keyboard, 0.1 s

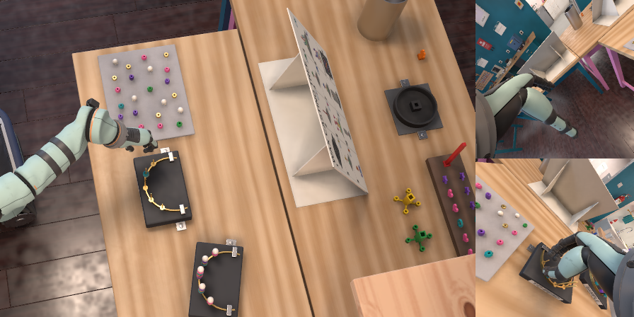R -71 1765 741, 0 100 0, 99 0 12, 21, tips 12 23 104, 20 56 106, 6 56 105. L -310 1559 1345, 0 100 0, -94 0 -34, 81, tips 13 10 103, 18 -89 104, 3 -90 105. Base. Camera 1874, 9 92 38, 100 -9 0

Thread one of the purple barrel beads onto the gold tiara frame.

R> a9 f7 w20
